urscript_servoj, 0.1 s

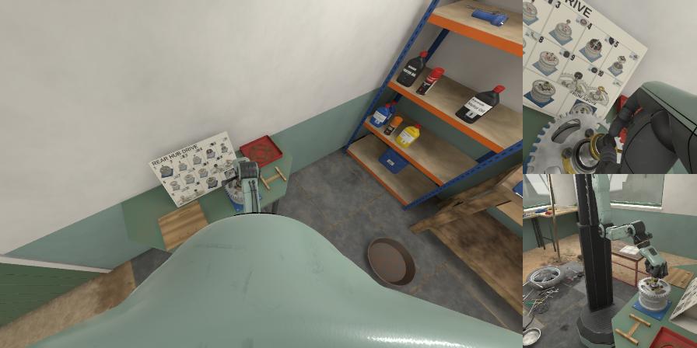R joints -4 3 109 6 -75 -10, 581 74 196, 0 0 -100, 97 24 0, 7, tips 23 38 128, 24 74 131, 8 53 77, -14 50 68. Torso joints 827. Base. Head -3 58. Camera 98 -4 992, 53 -3 -85, -5 -100 0
servoj([-0.0661, 0.0455, 1.8990, 0.1097, -1.3108, -0.1684])
rq_move(240)
set_thumb([0.023, 0.038, 0.128])
set_index([0.024, 0.074, 0.131])
set_middle([0.008, 0.053, 0.077])
set_ring([-0.014, 0.050, 0.068])
set_torso([0.827])
set_base([0.000, 0.000, 0.0000])
set_head([-0.0547, 1.0132])

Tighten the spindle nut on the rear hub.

servoj([-0.1534, 0.0323, 1.9116, -0.1116, -1.3109, 0.1689])
rq_move(255)
set_thumb([0.023, 0.045, 0.125])
set_index([0.025, 0.065, 0.126])
set_ring([-0.014, 0.051, 0.068])
set_base([0.000, 0.000, 0.0003])
